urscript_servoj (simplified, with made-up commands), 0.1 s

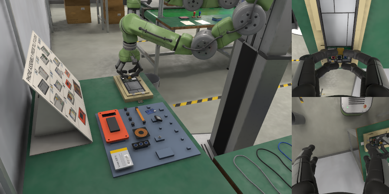R joints 6 -23 94 47 107 163 10, 472 -242 213, 0 0 -100, 0 100 0, 126, tips 18 -74 147, 18 74 147, -18 74 147, -18 -74 147. L joints -23 8 28 68 142 125 -8, 507 -12 39, 2 -11 -99, 98 20 0, 10, tips 18 13 131, 18 -13 131, -18 -10 129, -18 10 129. Torso joints 751. Camera 558 938 537, -12 -83 -54, -99 12 5
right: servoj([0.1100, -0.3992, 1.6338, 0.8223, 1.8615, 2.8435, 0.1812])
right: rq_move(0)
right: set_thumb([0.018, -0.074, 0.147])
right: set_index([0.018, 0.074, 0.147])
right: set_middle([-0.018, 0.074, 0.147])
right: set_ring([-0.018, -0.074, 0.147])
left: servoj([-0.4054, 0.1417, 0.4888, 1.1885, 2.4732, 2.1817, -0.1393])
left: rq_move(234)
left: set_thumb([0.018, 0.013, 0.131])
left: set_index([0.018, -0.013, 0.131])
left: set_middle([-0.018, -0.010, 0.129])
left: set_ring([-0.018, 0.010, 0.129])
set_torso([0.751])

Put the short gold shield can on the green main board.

left: servoj([-0.4249, 0.1637, 0.4532, 1.1781, 2.5013, 2.1258, -0.0547])
left: rq_move(255)
left: set_thumb([0.018, 0.011, 0.130])
left: set_index([0.018, -0.009, 0.129])
left: set_middle([-0.018, -0.011, 0.129])
left: set_ring([-0.018, 0.011, 0.129])
